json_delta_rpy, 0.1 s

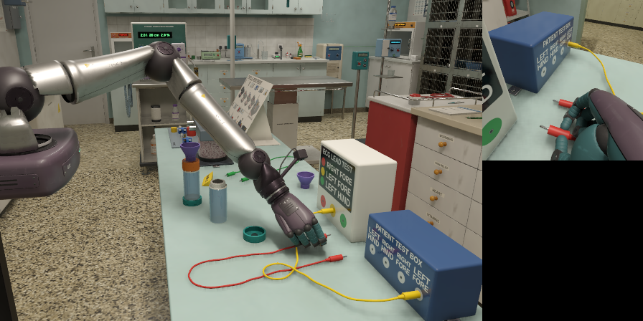R 694 -106 14, 53 4 -85, 9 -100 0, 0, tips 18 35 106, 19 56 108, 6 43 70, -10 40 61, -21 39 56. Base. Camera 346 -882 486, 20 93 -31, 98 -21 0

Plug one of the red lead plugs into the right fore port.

{"arm": {"position": {"x": -1.2, "y": -22.7, "z": 8.4}, "rotation": {"roll": 0.3, "pitch": -0.2, "yaw": -0.5}, "thumb": {"thumb_x": -0.5, "thumb_y": -4.4, "thumb_z": 3.1}, "index": {"index_x": -0.8, "index_y": 3.5, "index_z": 3.2}, "middle": {"middle_x": 0.0, "middle_y": 0.1, "middle_z": -1.9}, "ring": {"ring_x": 0.1, "ring_y": 0.4, "ring_z": -1.7}}}
